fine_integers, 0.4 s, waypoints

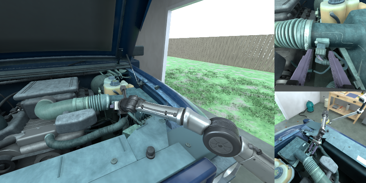R 674 432 1096, 84 22 -49, 13 -97 -21, 42. Camera 89 474 1442, 88 -26 -40, -28 -96 0
67381,43186,109585,-25186,-145,-14227,4208

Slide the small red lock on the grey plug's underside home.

66670,42792,109511,-25573,-1738,-15308,6958
